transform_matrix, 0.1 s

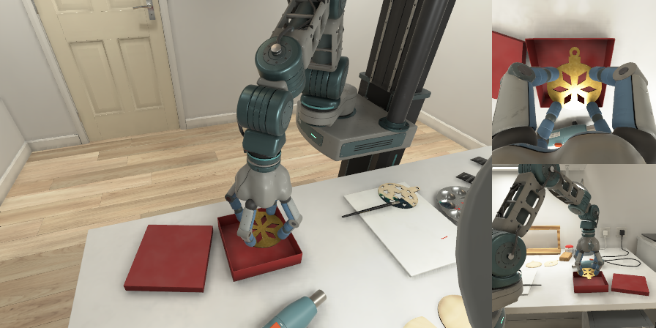R 464 407 837, 0 -1 -100, -71 71 0, 74, tips 0 -46 157, 46 0 157, 0 47 157, -46 0 157. Camera 604 783 1287, -22 -77 -59, -96 28 -1
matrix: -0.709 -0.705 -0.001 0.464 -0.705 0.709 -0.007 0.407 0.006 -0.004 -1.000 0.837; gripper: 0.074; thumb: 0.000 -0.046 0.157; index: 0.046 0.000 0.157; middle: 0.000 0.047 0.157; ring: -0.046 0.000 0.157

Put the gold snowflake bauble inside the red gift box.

matrix: -0.709 -0.705 -0.001 0.464 -0.705 0.709 -0.007 0.407 0.006 -0.004 -1.000 0.813; gripper: 0.059; thumb: 0.000 -0.038 0.156; index: 0.034 0.000 0.155; middle: 0.000 0.034 0.154; ring: -0.034 0.000 0.154
